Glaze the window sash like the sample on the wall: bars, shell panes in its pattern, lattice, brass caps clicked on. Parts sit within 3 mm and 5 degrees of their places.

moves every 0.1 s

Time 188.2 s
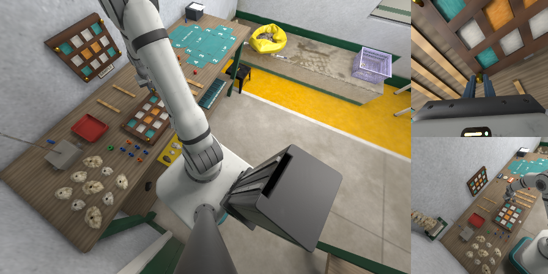C566 R425653398491598515414500449017e465526337

R500504500
hold
hold
R500500500
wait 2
R500502500
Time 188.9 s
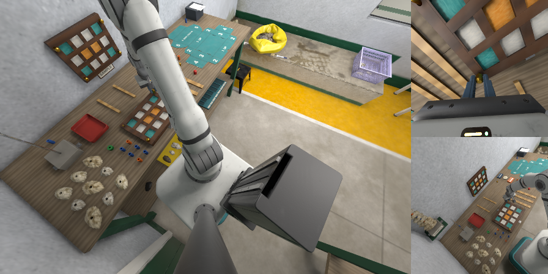C566 R425653398491598515414500449017e465527337

R500503500
R500504500
R500504500500500500510
R500503500500500500508
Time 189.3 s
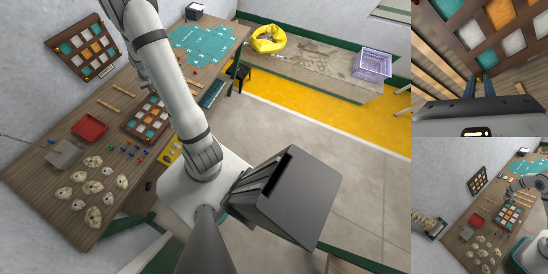C566 R425655398491598515414500449022e464527338

hold
hold
hold
R500496500
R500492500499500499500
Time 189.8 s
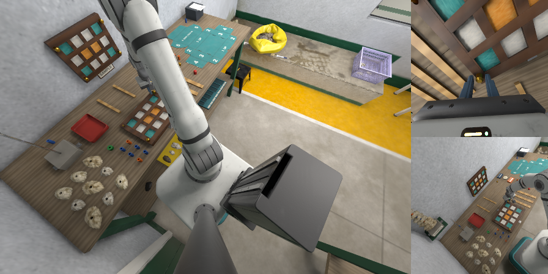C566 R425655398491598515414500449025e464528338

R500488500496500497500
R500489500492500495500
R500493500490500494500
R500497500490500494500
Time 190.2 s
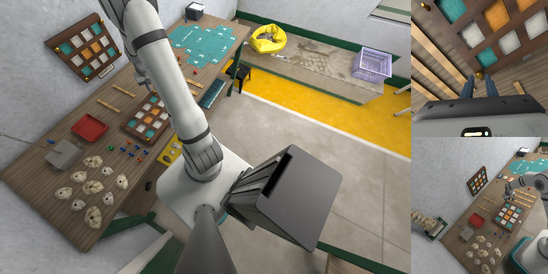C566 R425651398496600506414500449025e464528339

R500500499493500496500
hold
hold
R500499500501500500475
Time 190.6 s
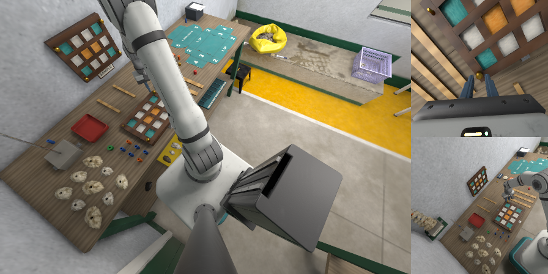C566 R425651398500600500414500449025e463530341

hold
hold
hold
hold
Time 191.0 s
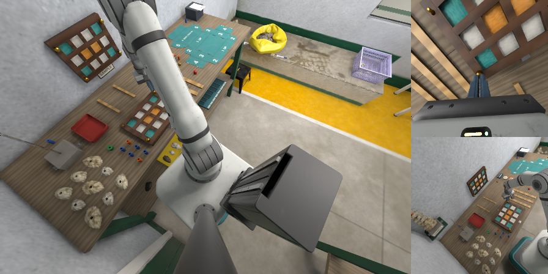C566 R425651398500600501414500449000e463530340

hold
hold
R501501500
R500503500
R500506500
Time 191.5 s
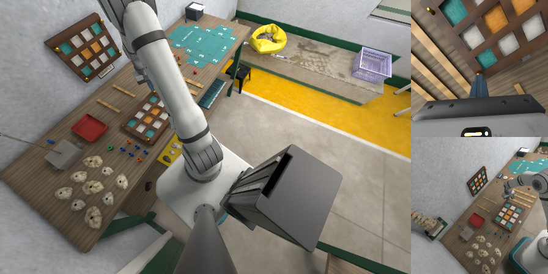C566 R425651398500600501414500449000e462530341

R500508500
R500508500
R501511500
R500513500
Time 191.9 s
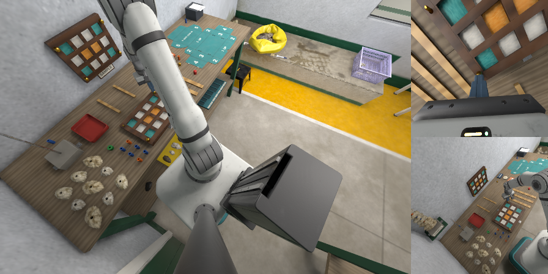C566 R424653399500600501414500449000e462530342

R500513500
hold
hold
R501509500
R501505500
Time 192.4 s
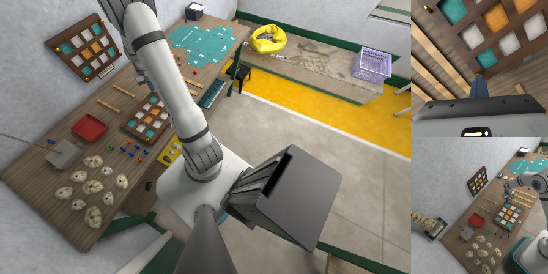C566 R424652399500600501414500449000e462530342

R500500500
R500497500499500500525
R500496500
hold
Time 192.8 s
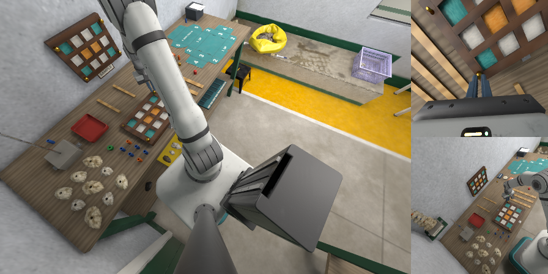C566 R425651398500600500414500449012e462530341

hold
hold
hold
hold
R501503500
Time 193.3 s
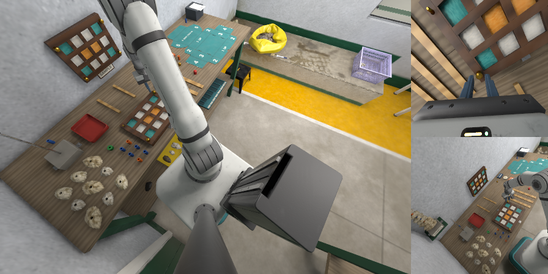C566 R425651398500600500414500449025e462530341

R501507500
R500510500
R500509500
R500506500
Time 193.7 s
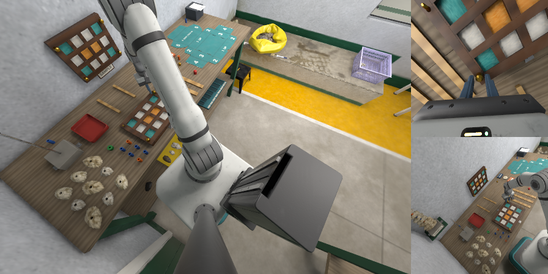C566 R425655398500600500414500449025e462531342

hold
hold
R500500500501500500475
hold
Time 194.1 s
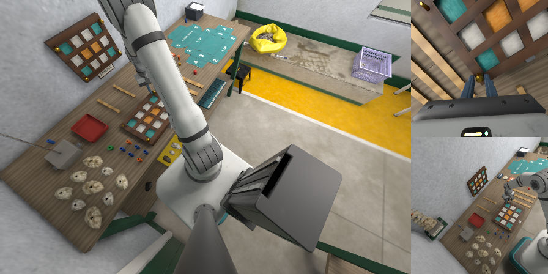C566 R425655398500600501414500449019e461532343

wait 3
R500499499
hold
R500498499
hold
R500497500
hold
hold
R500499500
hold
hold
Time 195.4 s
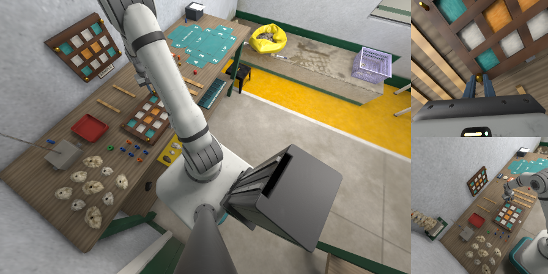C566 R425655398500600501414500449017e461532343

hold
R500499500500500500511
hold
hold
hold
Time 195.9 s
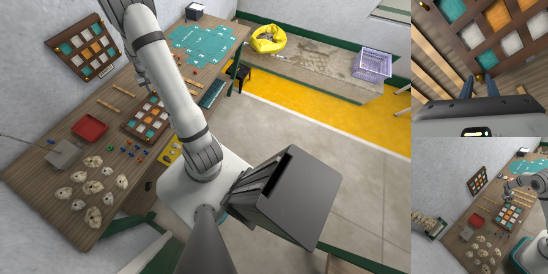C566 R425655398500600501414500449028e461532342

R501498501
R503493504
R507488514
R514486530
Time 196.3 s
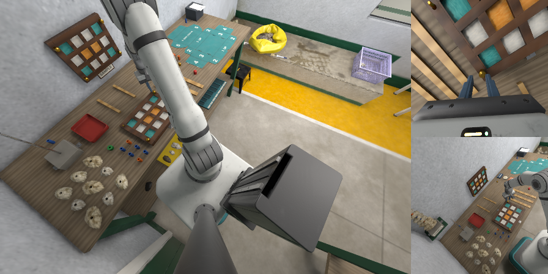C566 R426652402500600501414500449028e463531343

R520488545
R524491554
R526492556
R527493557
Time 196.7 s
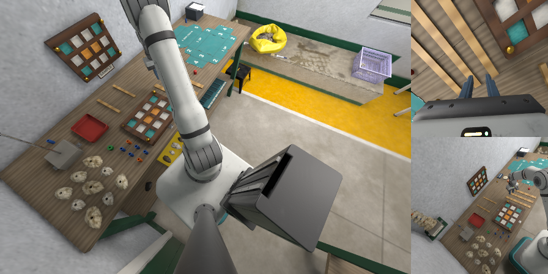C566 R436648423500600500414500449028e467536351

R527496558
R526499558
R526502558
R526503558
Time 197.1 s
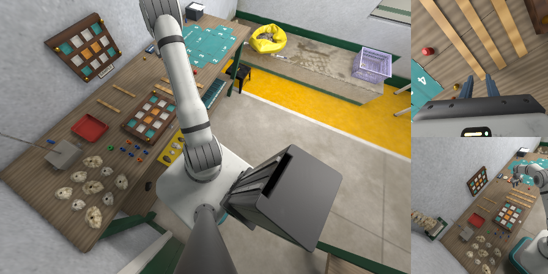C566 R447648446500600500414500449028e472547364

R525505556
R523505549
R518505539
R511503524
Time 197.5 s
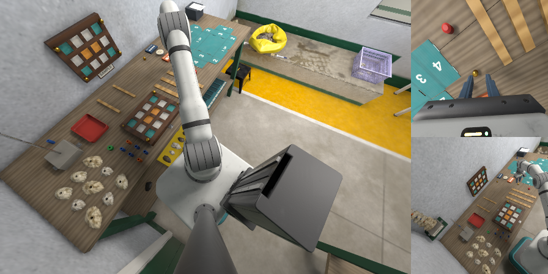C566 R456650464500600500414500449028e476564376

R505502512
R502500504
hold
R500500500
hold
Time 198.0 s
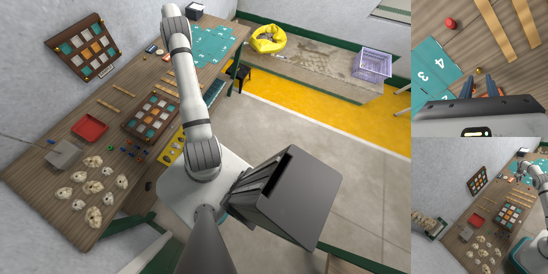C566 R456650466500600501414501449028e477568378

hold
R500500500
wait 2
R500507500
R501515500
R502525500
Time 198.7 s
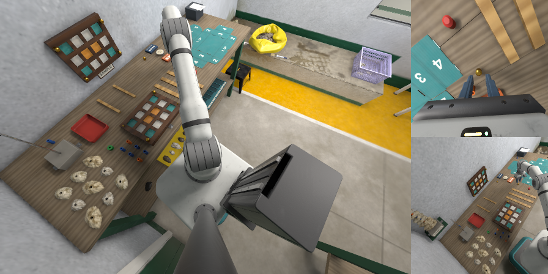C566 R457654466500600501414501449028e476569378

R502528501
R501523500
R500514500
R500505500
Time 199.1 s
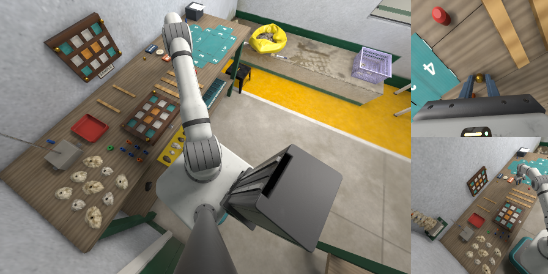C566 R457662466500600501414501449028e476573380

hold
hold
R500499500500500500472
hold
R500500500
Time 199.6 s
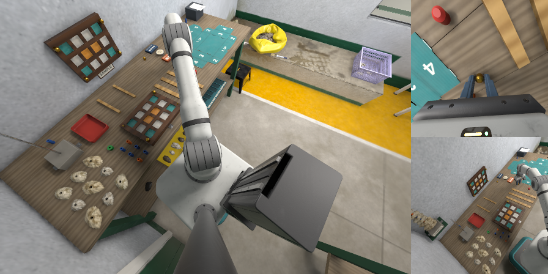C566 R457662466500600501414501449019e476574380

hold
hold
hold
R500491500
R501481499
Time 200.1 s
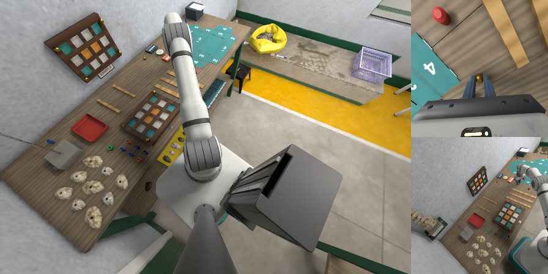C566 R457661466500600501414501449017e476573380

R501467494
R501461485
R501465467
R503476449
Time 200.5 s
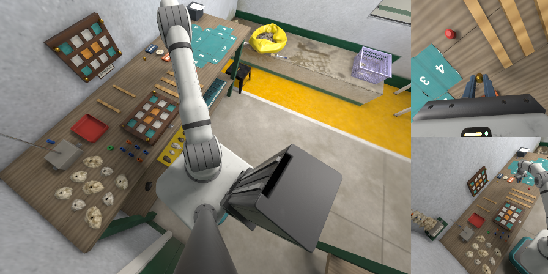C566 R457647457500600501414501449017e477560374

R504486435
R504489429499500500500
R503492427
R504494427
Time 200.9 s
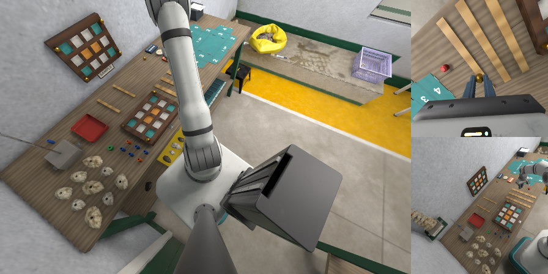C566 R459643430500600501414501449017e479536356

R504499427
R504503427
R503506428
R504507428
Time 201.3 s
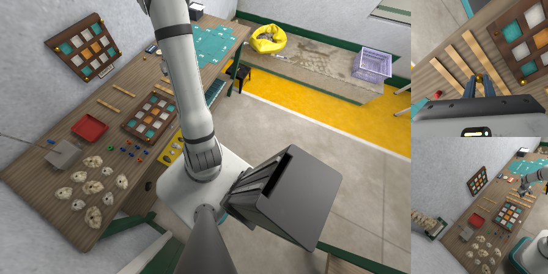C566 R460644401500600501414501449017e481523339

R504509431
R504510438
R502510456
R501508474
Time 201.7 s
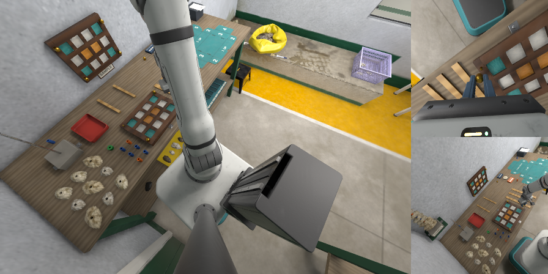C566 R461648379500600501414500449017e482516327

R500505490
hold
hold
R500500500
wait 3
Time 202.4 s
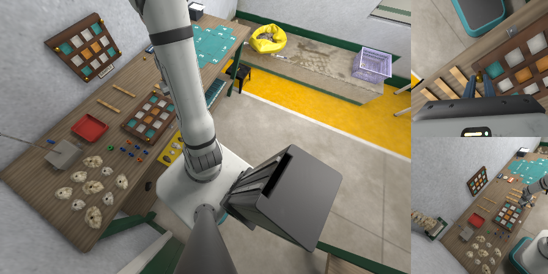C566 R461649378500600500414500449017e482516326

R500502500
R500505500
R500509499
R500510499
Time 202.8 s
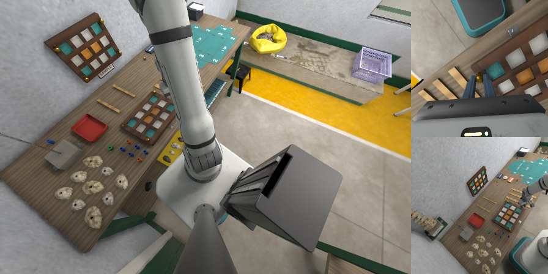C566 R461652377500600500414500449017e481517328

R500508499
R500505500
hold
hold
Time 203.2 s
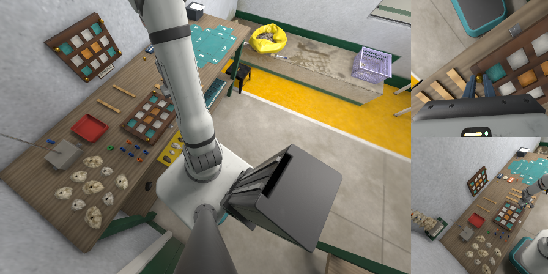C566 R461654377500600500414500449017e480518330

hold
R500501500
R500503500
R500505500
R500505500500500500510
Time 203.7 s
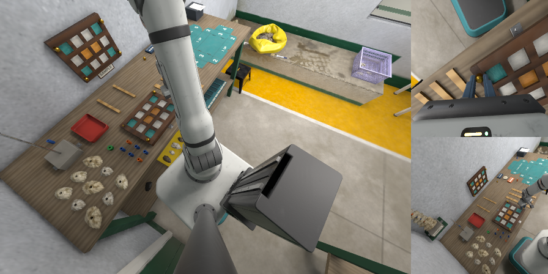C566 R461655378500600500414500449017e480518330

R500503500500500500508
hold
hold
R500499500
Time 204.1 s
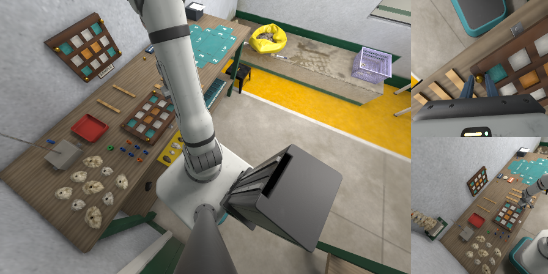C566 R461656378500600500414500449025e480519331

R500495500
R500491500
R501489499
R501490499
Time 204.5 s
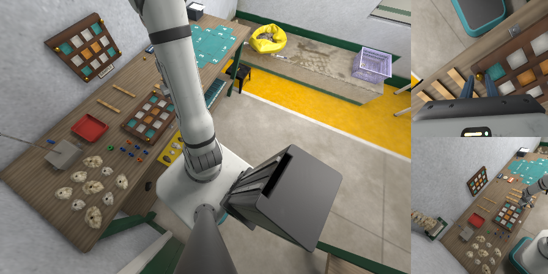C566 R461652377500600500414500449025e481517329

R501493499
R500497500
hold
R500500500500500500475
R500500500
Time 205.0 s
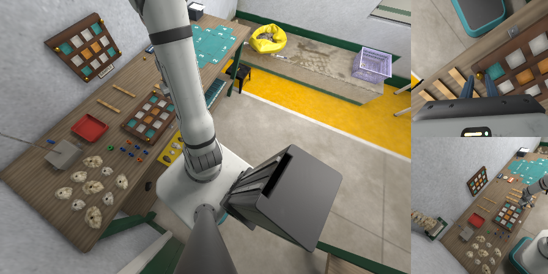C566 R461651377500600500414500449025e481517327

hold
hold
hold
hold
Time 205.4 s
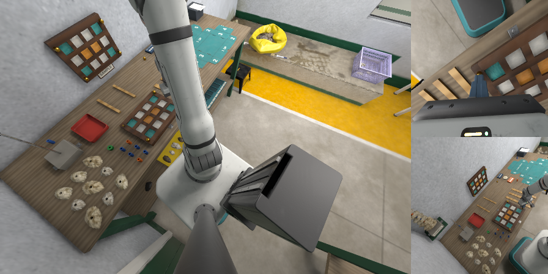C566 R461651377500600500414500449000e481517328

hold
R500501500
R500503500
R500506500
R500508500
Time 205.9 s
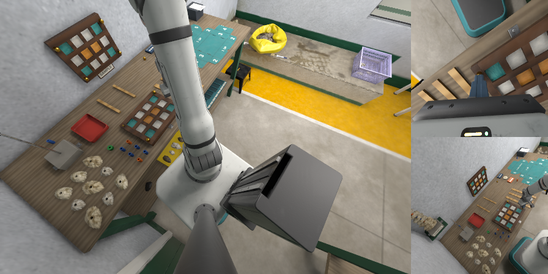C566 R461652377500600500414500449000e481517328

R500508500
R500512500
R500513500
R500514500
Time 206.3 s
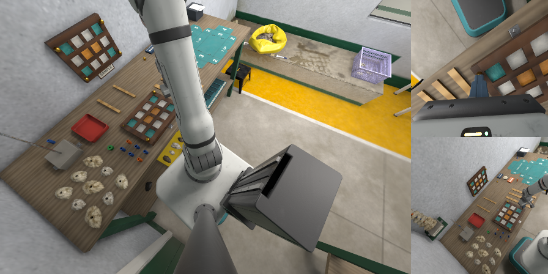C566 R461653378500600501414500449000e480517330

R500514500
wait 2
R500510500
R500506500
R500501500
R500497500500500500525
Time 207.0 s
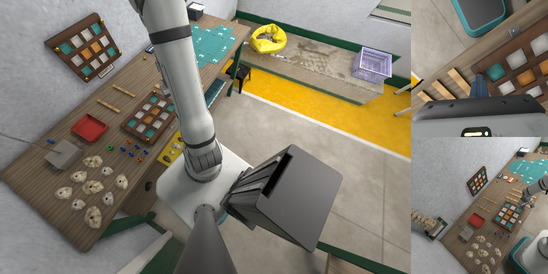C566 R461652377500600500414500449000e481517329

hold
R500497500
hold
hold
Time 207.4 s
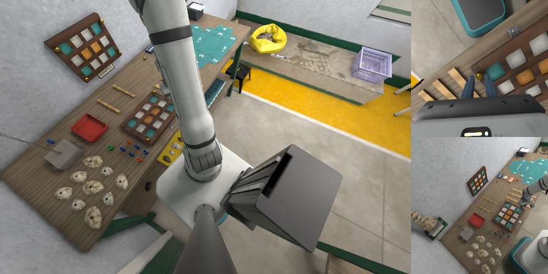C566 R461652377500600500414500449025e481517328

hold
R500501500
R500504500
R500507500
